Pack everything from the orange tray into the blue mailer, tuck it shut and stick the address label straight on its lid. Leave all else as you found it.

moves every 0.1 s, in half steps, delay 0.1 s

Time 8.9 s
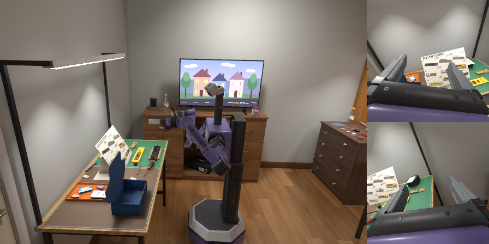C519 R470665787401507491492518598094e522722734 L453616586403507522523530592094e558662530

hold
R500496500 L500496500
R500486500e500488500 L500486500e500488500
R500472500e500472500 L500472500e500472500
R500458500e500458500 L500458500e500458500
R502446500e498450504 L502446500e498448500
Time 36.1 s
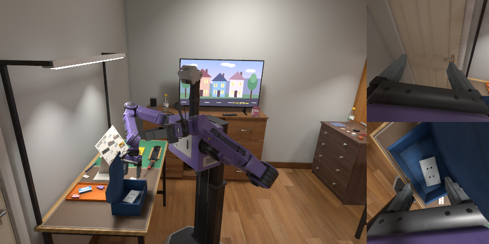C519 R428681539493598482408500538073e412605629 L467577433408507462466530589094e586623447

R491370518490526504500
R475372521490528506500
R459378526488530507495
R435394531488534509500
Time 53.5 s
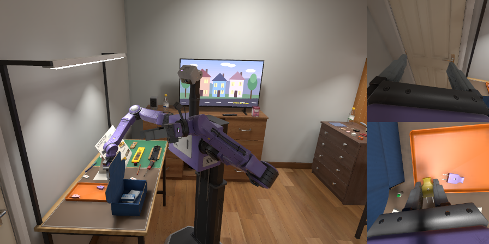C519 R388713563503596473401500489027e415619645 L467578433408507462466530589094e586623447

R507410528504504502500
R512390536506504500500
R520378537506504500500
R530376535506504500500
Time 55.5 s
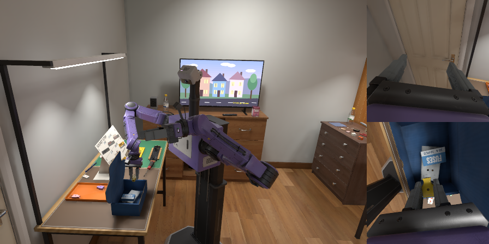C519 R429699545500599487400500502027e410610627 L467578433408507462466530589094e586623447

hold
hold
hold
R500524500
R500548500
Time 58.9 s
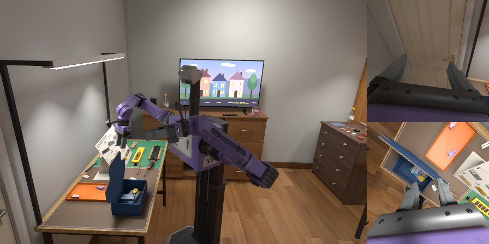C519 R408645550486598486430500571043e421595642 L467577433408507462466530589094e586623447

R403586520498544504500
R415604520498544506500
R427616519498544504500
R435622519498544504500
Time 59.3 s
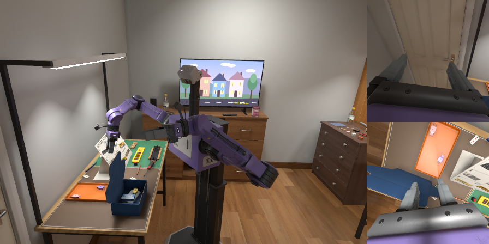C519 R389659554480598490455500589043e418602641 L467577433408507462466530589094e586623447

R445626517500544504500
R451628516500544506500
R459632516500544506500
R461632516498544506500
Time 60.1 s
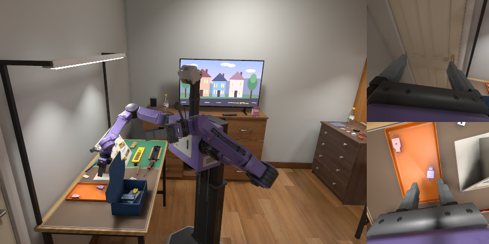C519 R373701559474597501504500600043e411614632 L467577433408507462466530589094e586623447

R490546504
R498520502498506502500
hold
hold
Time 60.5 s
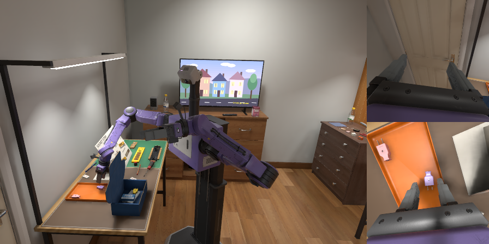C519 R370711561473596504516500599043e409619629 L467577433408507462466530589094e586623447

hold
R492524500500506500500
R486546503500512500500
R484562503502514498500
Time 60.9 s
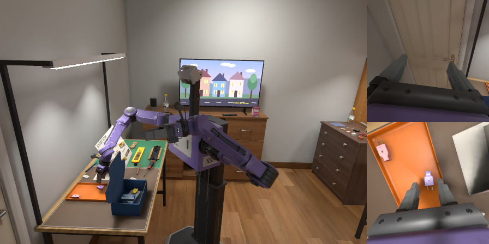C519 R370713561473596505518500598043e409620627 L467577433408507462466530589094e586623447

R488560503500512500500
R492554500
R496544500
R500526500
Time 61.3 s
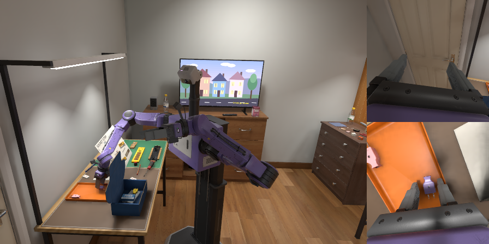C519 R368724561473596507525500597043e408625623 L467578433408507462466530589094e586623447

R500512500500500500500
hold
R500500500500500500460
R500500500500500500460
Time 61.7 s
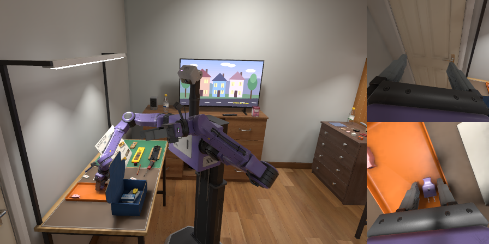C519 R368726561473596507525500597042e408626622 L467577433408507462466530589094e586623447

R500500500500500500471
hold
R502496500
R502482500
R502466500
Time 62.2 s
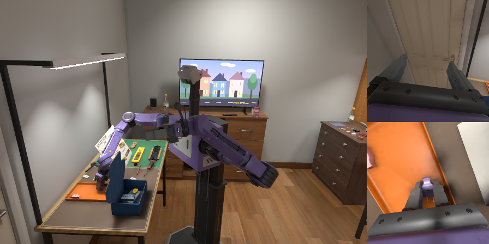C519 R368726561473596507525500597027e408626623 L467577433408507462466530589094e586623447

R504454500
R508448498
R512450497
R514458497
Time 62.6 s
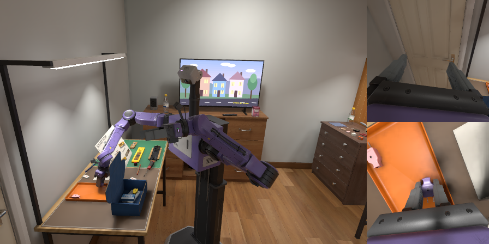C519 R369718561473596507525500597027e408621625 L467577433408507462466530589094e586623447

R510474498
hold
hold
hold
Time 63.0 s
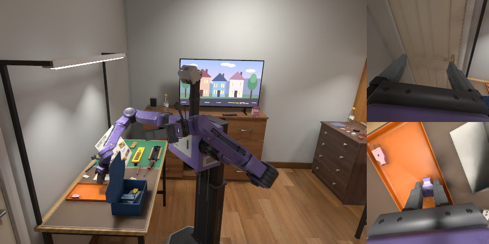C519 R370713561473596507525500597027e409620626 L467577433408507462466530589094e586623447

R502476490500492500500
R507448480500482500500
R512412465500470500500
R516392459500462500500
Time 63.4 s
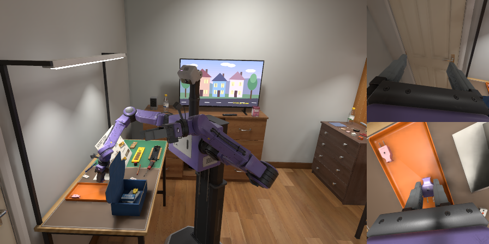C519 R371706558473596504516500599027e409616627 L467577433408507462466530589094e586623447

R520380453500458500500
R524378453500458500500
R530378453500460500500
R534378454502460498500e512458501
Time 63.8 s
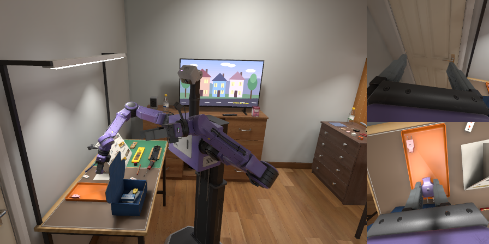C519 R375684549472596497490500600027e411607629 L467577433408507462466530589094e586623447

R540380454502460500500
R548384456500460500500
R558386457500460500500
R566390459500460498500
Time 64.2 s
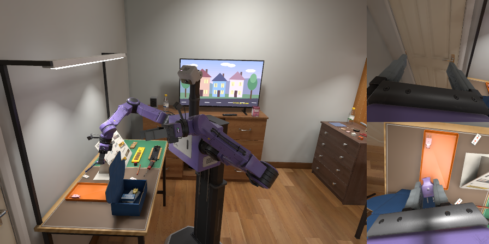C519 R383663541473596490466500594027e414600628 L467577433408507462466530589094e586623447

R578400458500458498500
R590412460500458498500
R602436463500458500500
R613466469500456500500
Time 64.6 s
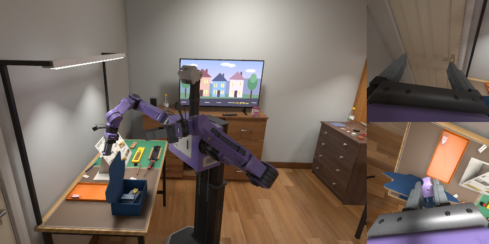C519 R399647534477596484443500582027e417593627 L467577433408507462466530589094e586623447

R613512477500456500500
R605552483500456498500
R588588488500460498500
R568610493500462498500
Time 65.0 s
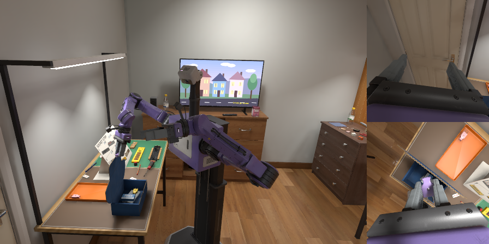C519 R417653530482596479423499564027e416593625 L467577433408507462466530589094e586623447

R548622496500464498500
R534624498500468498500
R522616501498470500500
R514610501498474500500
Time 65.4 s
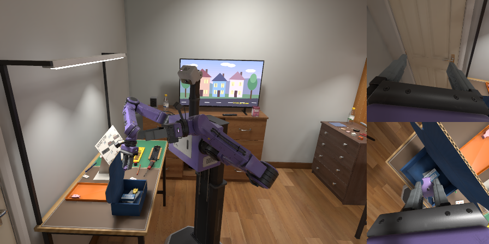C519 R424674530487596476412500547027e412601622 L467577433408507462466530589094e586623447

R510604502498474500500
R506604502500476500500
R504602502500476500500
R504600502500480500500
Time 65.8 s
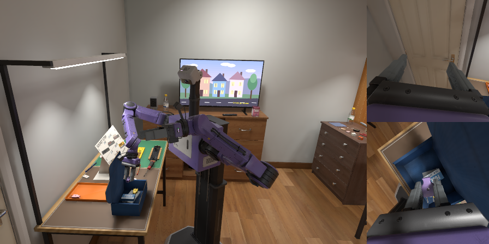C519 R426691530490596474406500535027e410607620 L467577433408507462466530589094e586623447

R504596502500486500500
R502590500
R500576500
R500560500
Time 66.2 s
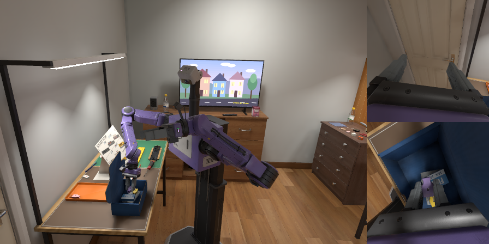C519 R426710530493596474404500527027e408616615 L467577433408507462466530589094e586623447

R500544500
R500534500500500500513
R500522502
hold
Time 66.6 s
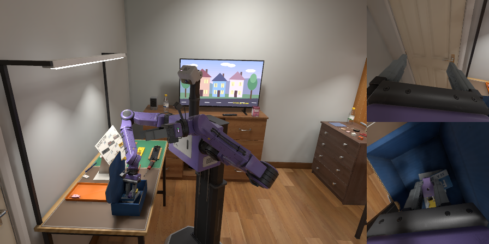C519 R426716530493596474404500527040e407620613 L467577433408507462466530589094e586623447

hold
hold
hold
R500474500
R500444500
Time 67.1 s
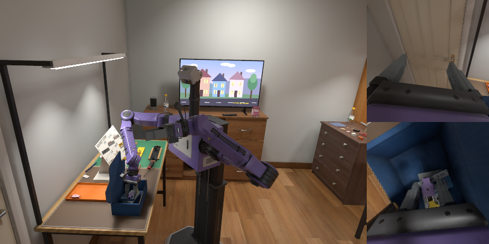C519 R426717530493596474404500527040e407620613 L467577433408507462466530589094e586623447

R500410498
R502390496500502500500
R504376492500504500500
R504372490500506500500
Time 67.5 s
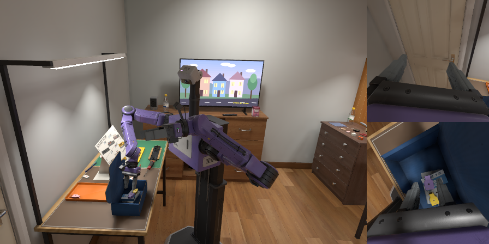C519 R426701530492596473404500528040e408613616 L467577433408507462466530589094e586623447

R502370490500506500500
R496370490500508502500
R492372492498510502500e517456521
R484372493498512502503
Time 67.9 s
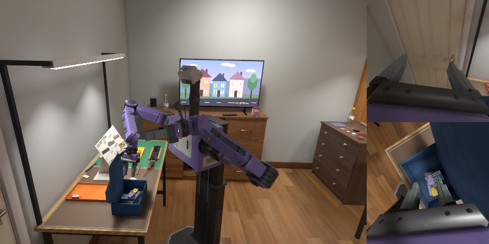C519 R426675528490596473405499533040e412601621 L467577433408507462466530589094e586623447

R470376497498514500500
R456380500498518502500
R434394505498524502500
R412414510498530504500
